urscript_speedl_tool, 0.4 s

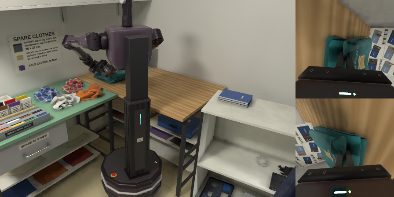R -321 792 2116, 23 71 66, -48 67 -56, 8. L -451 792 2225, 27 69 67, 46 -71 54, 8. Base. Camera 1661, 1 43 90, 100 -2 0

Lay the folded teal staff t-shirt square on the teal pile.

speedl(in_tool([0.001, 0.028, 0.004, 0.00, 0.00, 0.00]), a=5) # right
rq_move(243) # right
speedl(in_tool([-0.002, -0.029, 0.004, 0.00, 0.00, 0.00]), a=5) # left
rq_move(243) # left
set_base([0.000, 0.000, 0.000])
